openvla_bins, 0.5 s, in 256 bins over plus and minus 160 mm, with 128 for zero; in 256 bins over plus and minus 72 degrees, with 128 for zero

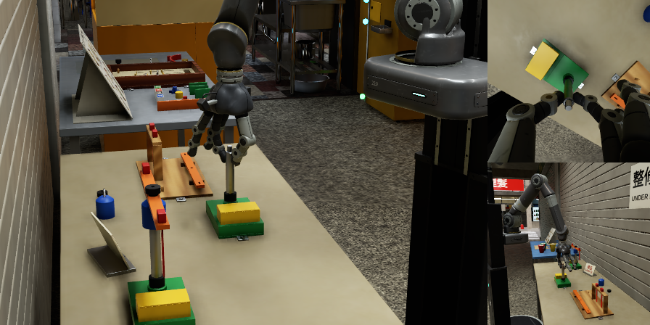R -33 -19 1869, 0 95 31, -73 -22 65, 13, tips 0 -20 175, 30 96 176, 0 16 178, -30 102 174. Base. Camera 714, -1 -95 -31

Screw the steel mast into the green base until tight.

128 128 128 127 228 160 0 128 128 128 128 128 128 128 128 128 128 128 128 128 128 128
